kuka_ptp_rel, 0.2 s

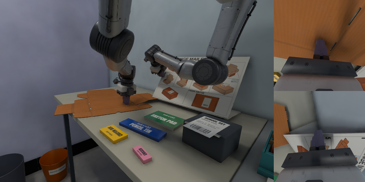R joints 6 -5 6 104 -46 -91 -16, 452 -360 157, 14 -67 -73, -3 -74 67, 0. L joints 38 -13 -63 41 24 -68 44, 503 -109 17, 13 -2 -99, -16 -99 0, 0. Torso joints 499. Base. Camera -85 368 260, 70 -67 -23, -69 -72 1

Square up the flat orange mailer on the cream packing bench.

R: PTP_REL {A1 -0.13, A2 0.05, A3 0.07, A4 0.02, A5 0.08, A6 0.11, A7 0.03}
L: PTP_REL {A1 -0.55, A2 0.57, A3 0.13, A4 1.28, A5 0.29, A6 -1.12, A7 0.09}
